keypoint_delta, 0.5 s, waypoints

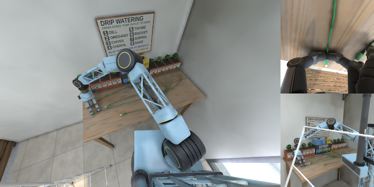R -484 799 451, -9 98 -19, 67 -8 -74, 0, tips 0 -15 157, 30 118 162, 0 8 160, -30 113 166. Base. Head -2 54. Camera 1605, 0 81 59, 100 0 0

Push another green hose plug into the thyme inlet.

R502467496494501518480501510t500502500i500493505m500496498r500502499 B500500500
